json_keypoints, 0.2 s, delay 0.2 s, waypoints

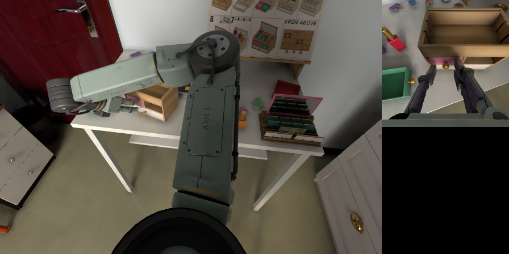R 760 132 71, 58 -40 -71, -57 -82 0, 40. Base. Camera 232 -12 543, 63 -10 -77, -16 -99 0
{"arm": {"points": [690.1, 180.3, 156.3, 776.8, 156.5, 71.4, 742.4, 107.5, 71.2]}, "base": [0.0, 0.0, 0.000]}

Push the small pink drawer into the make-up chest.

{"arm": {"points": [671.6, 193.4, 176.0, 758.5, 169.6, 91.3, 724.2, 120.4, 91.2]}, "base": [0.5, -0.3, 0.000]}
